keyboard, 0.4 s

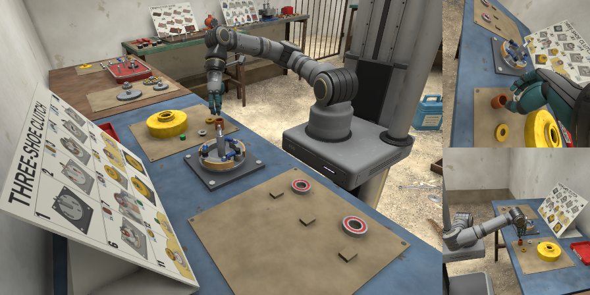R -38 335 745, 0 100 0, -25 0 -97, 22, tips 12 22 104, 20 57 105, 5 57 105. Base. Camera 405, -4 54 84, 100 8 0

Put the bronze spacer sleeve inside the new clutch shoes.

> f27 z14 thumb 0 -4 0 index 0 4 0 middle 0 3 0
